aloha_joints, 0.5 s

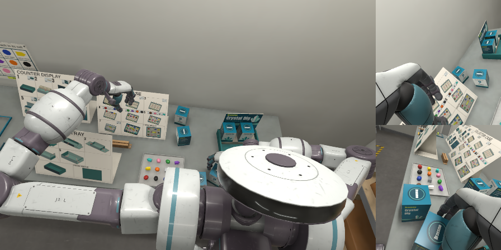R joints 78 51 -103 131 58 -46 25, 367 -31 106, -22 -3 -98, 42 90 -12, 90, tips 21 4 153, 30 114 155, 6 114 155. L joints 81 97 -65 119 100 -58 -9, 501 479 415, 0 0 -100, -87 50 0, 37, tips 22 -29 153, 30 -87 155, 6 -87 155. Torso joints 559. Base. Camera -183 210 1269, 58 -3 -81, 8 -99 9
[1.418, 1.697, -1.140, 2.078, 1.750, -1.016, -0.149, 0.31, 0.022, -0.029, 0.153, 0.030, -0.087, 0.155, 0.006, -0.087, 0.155, 1.366, 0.887, -1.805, 2.281, 1.011, -0.796, 0.435, 0.75, 0.021, 0.004, 0.153, 0.030, 0.114, 0.155, 0.006, 0.114, 0.155, 0.559, 0.000, 0.000, 0.000]

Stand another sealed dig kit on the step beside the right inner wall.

[1.418, 1.697, -1.140, 2.078, 1.751, -1.016, -0.149, 0.31, 0.022, -0.029, 0.153, 0.030, -0.087, 0.155, 0.006, -0.086, 0.155, 1.358, 0.886, -1.805, 2.278, 0.999, -0.792, 0.437, 0.71, 0.021, 0.008, 0.153, 0.030, 0.111, 0.155, 0.006, 0.108, 0.155, 0.559, 0.000, 0.000, 0.000]
